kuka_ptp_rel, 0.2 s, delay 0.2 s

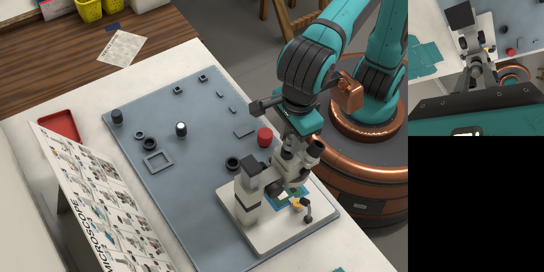R joints -23 7 83 0 89 -153, 675 266 263, 1 0 -100, -7 -100 0, 29. Camera 1164 743 1183, -30 -51 -80, -85 53 -2

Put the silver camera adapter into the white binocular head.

GRIP(0.0)
